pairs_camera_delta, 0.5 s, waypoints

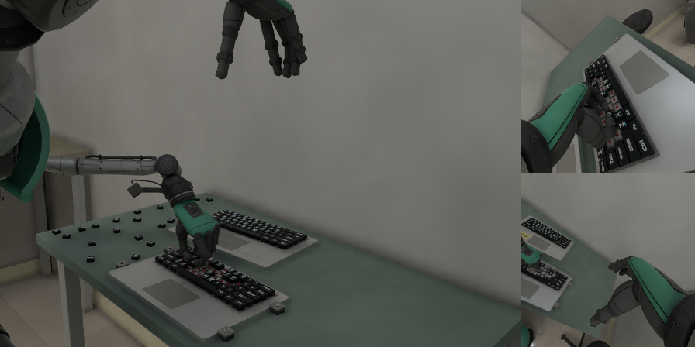R -11 -152 730, -3 96 27, 72 -17 67, 96, tips 15 -12 123, 21 106 124, 4 106 125, -13 107 122, -28 104 102. L -144 199 1095, -1 97 26, -71 -19 68, 4, tips 18 -32 106, 18 -59 109, 6 -44 69, -10 -41 62, -22 -40 56. Base. Camera 500, 2 -96 -26

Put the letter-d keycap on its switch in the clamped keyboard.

R: position x=+0 y=+0 z=+0 rotation rx=-0.1 ry=+0.2 rz=-0.1 | L: position x=-5 y=-7 z=+4 rotation rx=+0.2 ry=-0.4 rz=+1.6 grip=+13 thumb thumb_x=-1 thumb_y=+12 thumb_z=+1 index index_x=-1 index_y=-11 index_z=+0 middle middle_x=+0 middle_y=+0 middle_z=+2 ring ring_x=+0 ring_y=+0 ring_z=+2 little little_x=+0 little_y=+0 little_z=+1 | base forward=+0 left=+0 turn_left=+0.0
